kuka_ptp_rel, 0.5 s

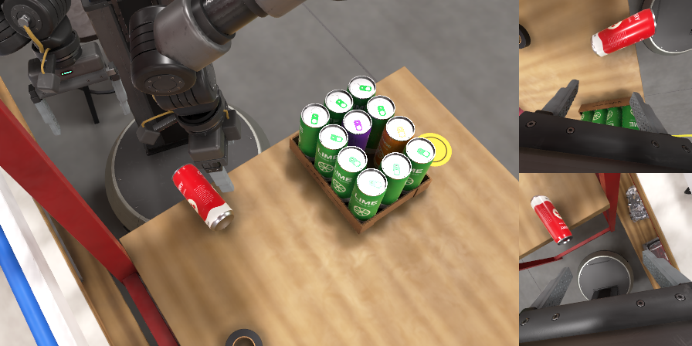R joints -19 5 -24 138 -42 -106 63, 271 -130 983, 32 0 -95, 0 -100 0, 110. L joints 86 -5 -126 100 -66 -15 88, 429 64 974, 14 15 -98, -95 30 -9, 80. Torso joints 946. Camera 834 7 1754, -42 12 -90, 33 94 -3

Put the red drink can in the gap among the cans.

R: PTP_REL {A1 -0.01, A2 -0.01, A3 0.02, A4 0.03, A5 0.04, A6 -0.01, A7 -0.07}
L: PTP_REL {A1 -6.75, A2 -4.11, A3 -0.08, A4 -4.35, A5 -2.35, A6 -7.04, A7 -18.86}
